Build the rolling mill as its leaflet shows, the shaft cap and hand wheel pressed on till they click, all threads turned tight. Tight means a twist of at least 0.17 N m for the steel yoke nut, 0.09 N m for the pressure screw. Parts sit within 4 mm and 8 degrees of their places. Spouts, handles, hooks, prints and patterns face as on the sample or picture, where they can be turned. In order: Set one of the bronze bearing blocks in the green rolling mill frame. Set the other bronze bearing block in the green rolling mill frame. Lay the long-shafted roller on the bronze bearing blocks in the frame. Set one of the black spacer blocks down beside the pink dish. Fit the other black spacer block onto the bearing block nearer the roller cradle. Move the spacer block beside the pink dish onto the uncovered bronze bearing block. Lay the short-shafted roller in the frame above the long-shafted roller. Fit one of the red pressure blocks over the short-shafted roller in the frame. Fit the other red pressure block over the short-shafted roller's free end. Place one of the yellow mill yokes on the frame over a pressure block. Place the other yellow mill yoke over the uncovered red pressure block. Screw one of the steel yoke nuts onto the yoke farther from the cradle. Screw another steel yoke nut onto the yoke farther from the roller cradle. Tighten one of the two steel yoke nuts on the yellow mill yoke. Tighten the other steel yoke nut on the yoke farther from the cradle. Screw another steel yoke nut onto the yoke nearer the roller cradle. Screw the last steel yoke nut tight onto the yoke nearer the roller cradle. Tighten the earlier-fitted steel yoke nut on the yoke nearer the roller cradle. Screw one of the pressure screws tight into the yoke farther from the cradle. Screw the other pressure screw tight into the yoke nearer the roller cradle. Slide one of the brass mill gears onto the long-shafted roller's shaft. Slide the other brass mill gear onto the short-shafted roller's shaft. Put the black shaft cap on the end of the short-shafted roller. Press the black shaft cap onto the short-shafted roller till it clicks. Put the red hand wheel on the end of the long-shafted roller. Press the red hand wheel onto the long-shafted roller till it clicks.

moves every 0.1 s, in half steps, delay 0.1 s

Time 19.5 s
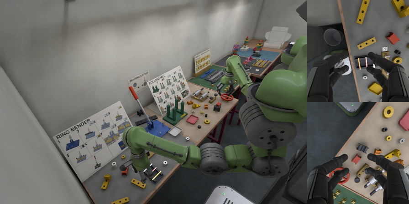C535 R626665503497600500400497505043t518471647i518529646m482529646r482471646e641628431 L475672350500600500442500582043t518529647i518471647m482471647r482529647e547631337

Re499496501
hold
hold
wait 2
R503500497 L503498497
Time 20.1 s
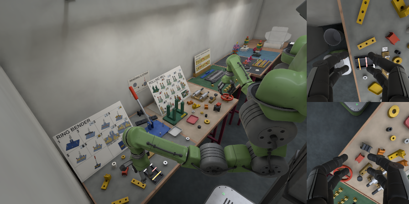C535 R628664504500600500400500505043t518471647i518529646m482529646r482471646e641626431 L475672350500600500442500582043t518529647i518471647m482471647r482529647e547631337

hold
R503498497 L501498499
hold
hold
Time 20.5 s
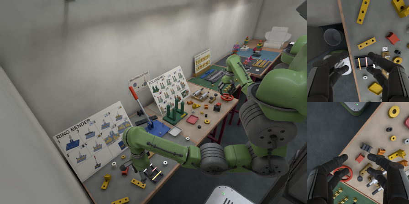C535 R628664503500600500400500505043t518471647i518529646m482529646r482471646e641626431 L475671350500600500442500582043t518529647i518471647m482471647r482529647e547631337

B501500500
B508497500
B520491500
B533485500
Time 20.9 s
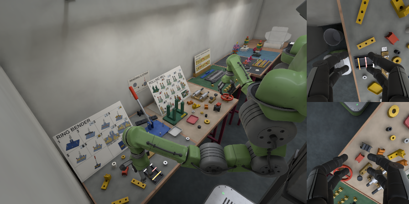C535 R627664504499600501400499505043t518471647i518529646m482529646r482471646e640626432 L474671351500600500442500582043t518529647i518471647m482471647r482529647e547631338

B543482500
B547481500
B545481500
B539483500
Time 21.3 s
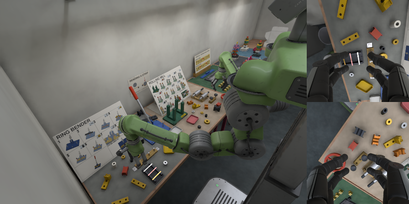C535 R619665524500600500400500505043t518471647i518529646m482529646r482471646e633626449 L466672371500600500443500582043t518529647i518471647m482471647r482529647e540631355

B528488500
B514494500
hold
hold
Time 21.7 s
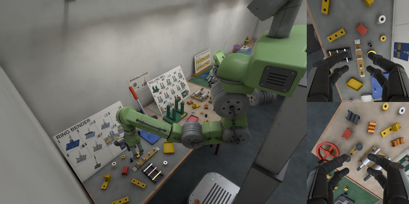C535 R615665535500600500400500505043t518471647i518529646m482529646r482471646e629626461 L462671382500600499443501582043t518529647i518471647m482471647r482529647e536631368

hold
hold
hold
hold
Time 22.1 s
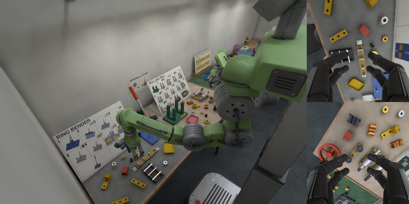C535 R616664533500600501400500505043t518471647i518529646m482529646r482471646e629626461 L463671380500600500442500582043t518529647i518471647m482471647r482529647e535631367

hold
L504496496
R505496494500500500500
hold
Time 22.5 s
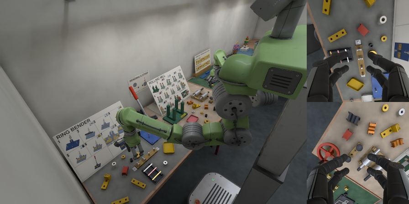C535 R616664534500600500400500505043t518471647i518529646m482529646r482471646e628626461 L463671381500600500443500582043t518529647i518471647m482471647r482529647e535631368

R497500500500498500500
R487506499500492500500
R476510499500484500500
R462514497500474500500
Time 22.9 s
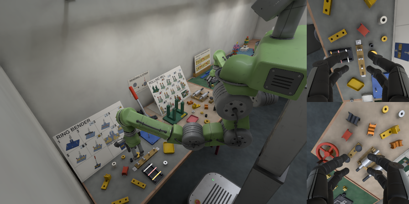C535 R614665533500600500400500501043t518471647i518529646m482529646r482471646e628627462 L463671380500600500442500582043t518529647i518471647m482471647r482529647e535631368

R452518496500466500500
R445520495501462501500e480508504
R442522495501462501500e480502504
R442522498500462500500e479504505
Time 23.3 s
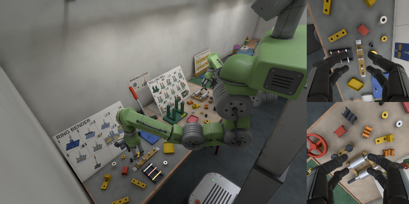C535 R603669533500600500403500476043t518471647i518529646m482529646r482471646e625629462 L463671380500600500442500582043t518529647i518471647m482471647r482529647e535631368

R442522498500462500500
R443524496501462501500
R443524496501460501500
R443526496500460500500
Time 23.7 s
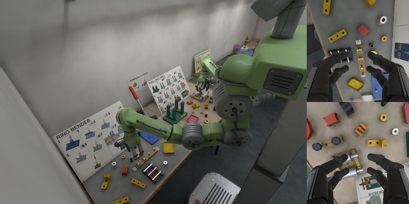C535 R590675533500600500413500450043t518471647i518529646m482529646r482471646e621631464 L462671380500600500442500582043t518529647i518471647m482471647r482529647e535631368

R440528497500462500500
R442530498501462501500
R443532496500462503500
R446536496501464501500
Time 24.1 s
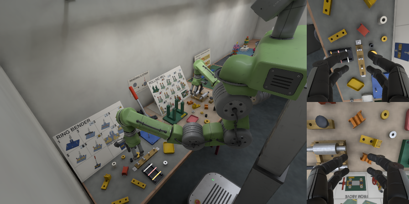C535 R578681532501600500432500427043t518471647i518529646m482529646r482471646e615634466 L463671380500600500442500582043t518529647i518471647m482471647r482529647e535631368

R452540496501468501500
R467540497501476501500
R482534499500480500500
R493518499500464500500
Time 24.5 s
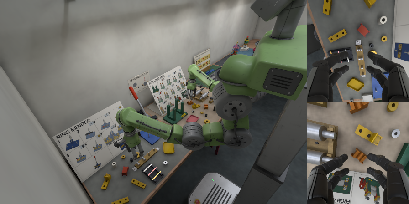C535 R568690532501600500449500414043t518471647i518529646m482529646r482471646e610637468 L462671380500600500442500582043t518529647i518471647m482471647r482529647e535631368

R499504499501442501500
R501498499500420503500
R503498497500410500500
R503498500500416500500
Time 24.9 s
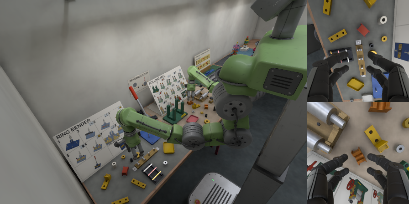C535 R568691532500600500493500400043t518471647i518529646m482529646r482471646e610639468 L463671380500600500442500582043t518529647i518471647m482471647r482529647e535631368

R503500500500434500500
R503498500500462500500
hold
R501498499
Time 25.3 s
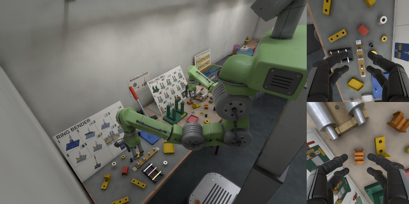C535 R568691532500600500533500406043t518471647i518529646m482529646r482471646e610641468 L462671380500600500442500582043t518529647i518471647m482471647r482529647e535631368

hold
R501502499
R500514494
R500526492
R501536493
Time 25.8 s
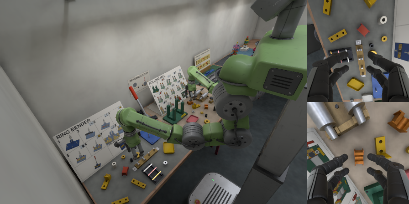C535 R568692532500600500533500405043t518471647i518529646m482529646r482471646e610641468 L463671380500600500442500582043t518529647i518471647m482471647r482529647e535631368

R501540496501500501500
R500536497
R501528499
R501514499
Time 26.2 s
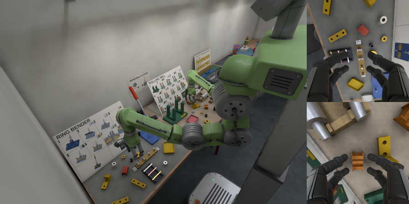C535 R567701531500600500532500405043t518471647i518529646m482529646r482471646e610644467 L462671380500600500442500582043t518529647i518471647m482471647r482529647e535631368

hold
R501500499
hold
Rt500503500i500497500m500497500r500503500
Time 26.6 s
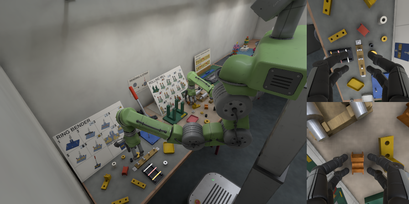C535 R567703531500600500532500405043t518471647i518529646m482529646r482471646e611645466 L463671380500600500442500582043t518529647i518471647m482471647r482529647e535631368

Rt500509500i500492500m500492500r500509500
Rt500512500i500489500m500489500r500512500
Rt500511500i500489500m500489500r500511500
Rt500503499i500495499m500495499r500505499
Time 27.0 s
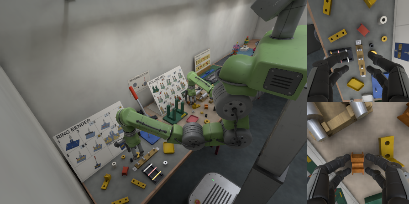C535 R567703531500600501532501405029t518478647i518523646m482523646r482478647e611645466 L463671380500600500442500582043t518529647i518471647m482471647r482529647e535631368

Rt500510495i500485494m500485494r500515494
Rt500518491i500473487m500474487r500526487
Rt500521490i500471486m500471486r500530485
R501492499r500529486
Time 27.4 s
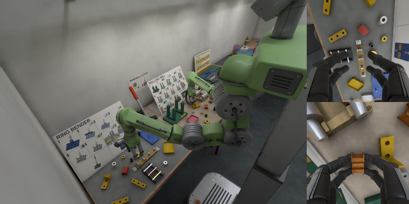C535 R567703531500600500532500405022t518482646i518519646m482519646r482481646e611645466 L462671380500600500442500582043t518529647i518471647m482471647r482529647e535631368

R501474499r500528486
R498452496500504500500t500519491
R490430485499514501500
R482418475499522501500
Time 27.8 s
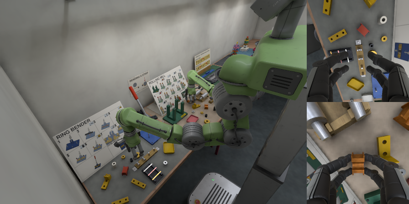C535 R567698531500600501531501405021t518482645i518519646m482519645r482482646e610643466 L463671380500600500442500582043t518529647i518471647m482471647r482529647e535631368

R475420468500530500500
R472430463499534499500
R469438460499536499500
R467444462497538500500
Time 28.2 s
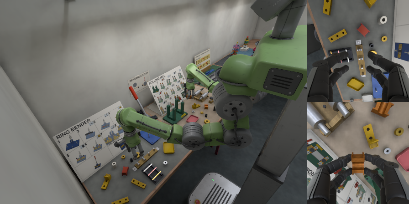C535 R562682524499600501512501401021t518482645i518519646m482519645r482482646e609637464 L463671380500600500442500582043t518529647i518471647m482471647r482529647e535631368

R467450462499538501500
R467452459500538500500
R467454459499538499500
R467458459497538500500
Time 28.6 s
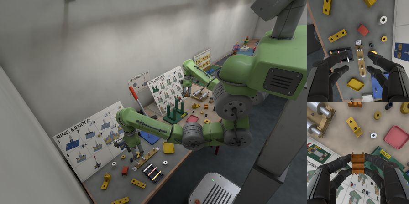C535 R555671516500600501484501401021t518482645i518519646m482519645r482482646e606629461 L462671380500600500442500582043t518529647i518471647m482471647r482529647e535631368

R469462460499538501500
R467464462500538500500
R467466462500538500500
R469470460499538501500
